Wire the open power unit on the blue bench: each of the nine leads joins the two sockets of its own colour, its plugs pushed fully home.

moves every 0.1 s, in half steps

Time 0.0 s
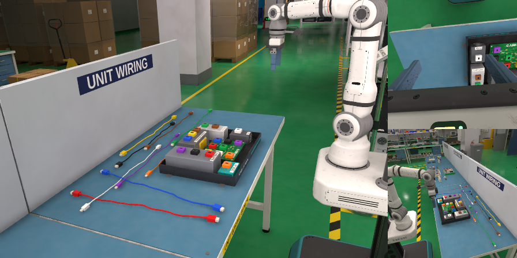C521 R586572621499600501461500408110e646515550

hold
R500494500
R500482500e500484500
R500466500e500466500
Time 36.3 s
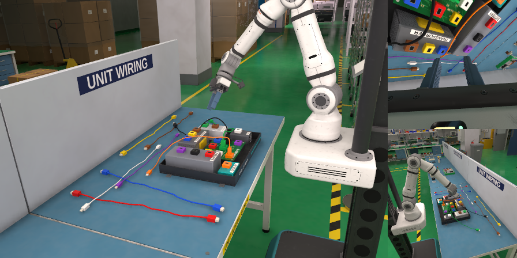C521 R508607585459577451526458413038e591497579

R400496440456552455500
R400500441455552454500
R400504441459552452500
R401508443460552449500
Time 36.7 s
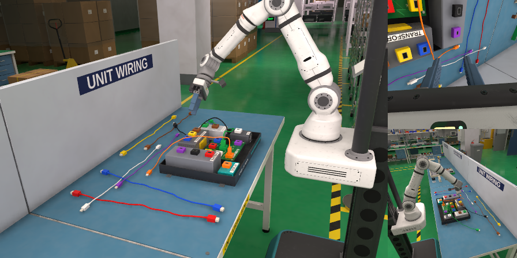C521 R488606573464573442478433429038e577503580

R404514444462552449500
R406524445461552447500
R409534446465552445500
R412546448466550443500
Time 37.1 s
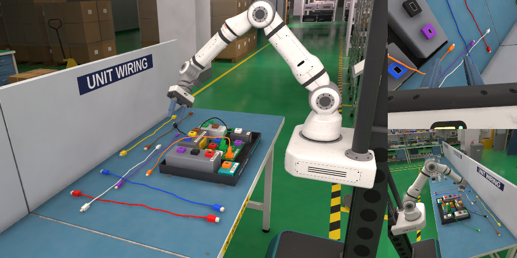C521 R469611562470570435433436462038e561513579

R417556450468550442500
R421568455469550441500
R425578455471548440500
R430588451473546440500
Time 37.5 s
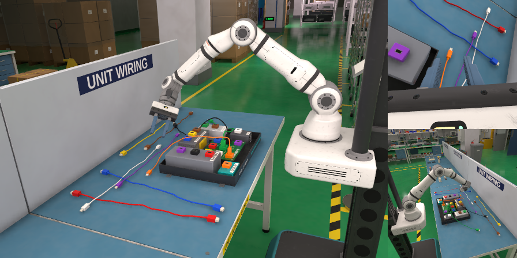C521 R455622554475567430408462496038e544529578

R438596450476544441500
R454594452481536449500
R473582461488522466500
R489560472493510483500
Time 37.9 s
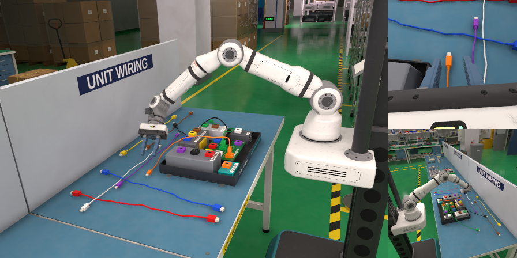C521 R445641544482565426402498522038e531548575

R497532486498502494500
R500510496499500498500
hold
hold
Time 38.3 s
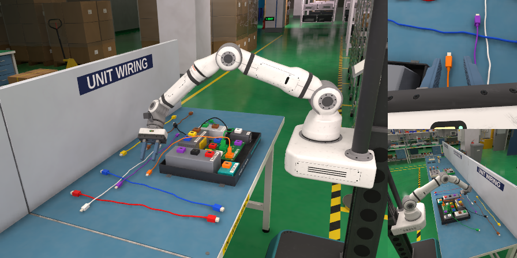C521 R445643543483565426403500522038e530551575

R505514485492478501497
R508528471484458502500
R508544467483456501500
R505544474487470501500
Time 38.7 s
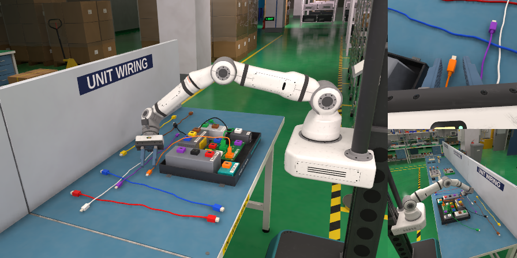C521 R446648538499559419400500502035e525564574

R507536484
R501528493498496501465
R501514497
hold
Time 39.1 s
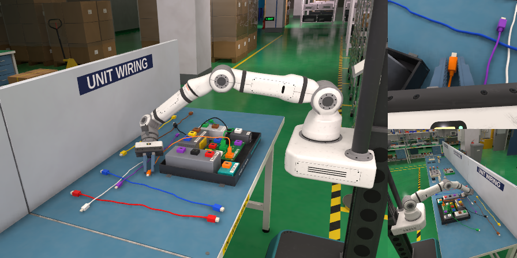C521 R447654536504557418400500495014e523572574

R500500500
hold
hold
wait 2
R500466500
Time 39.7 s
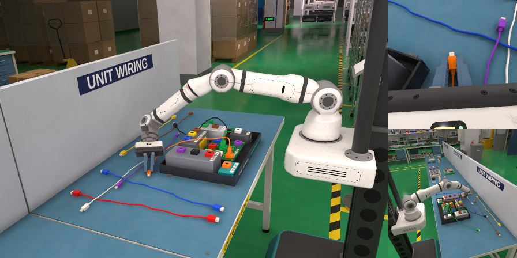C521 R447654536504557418400500495013e523572574

R504432500504502500500
R520400496522506502500
R542396491544510502500
R568400487560514499500
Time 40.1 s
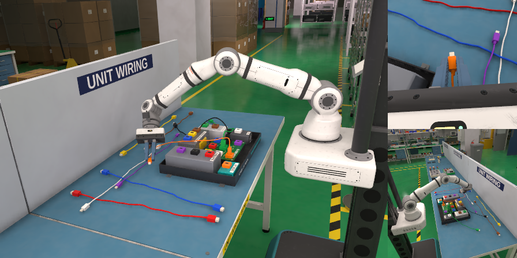C521 R450638535500568427400499500013e530550570

R591414484568518496500
R606436480571520495500
R615454479572518492500
R616474478572518490500
